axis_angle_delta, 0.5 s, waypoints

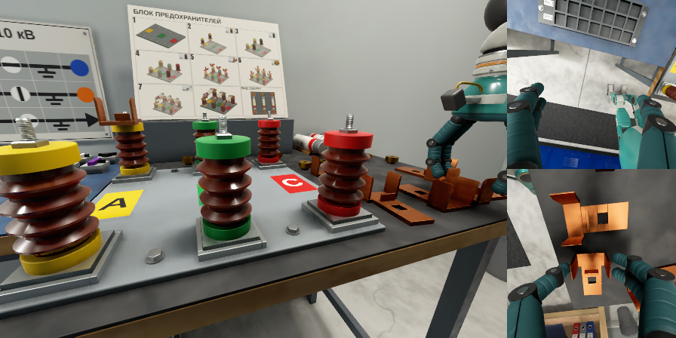R 290 -493 39, 0 -1 -100, 96 -28 0, 59, tips 0 -39 146, 12 37 146, -12 37 147. L 478 405 298, -1 0 -100, 0 -100 0, 126, tips 0 75 145, 12 -74 147, -12 -74 147. Base. Camera 180 -43 144, 85 -44 -30, -46 -89 0

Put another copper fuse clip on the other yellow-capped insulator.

right position: 0.0 0.0 -0.4; rotation: -0.64 -0.77 0.05 0.1; gripper: 3.3; thumb: 0.0 2.3 -0.5; index: 0.0 -1.8 -0.3; middle: 0.0 -1.7 -0.3
left position: 0.0 0.0 0.0
base: 0.0 0.0 0.0
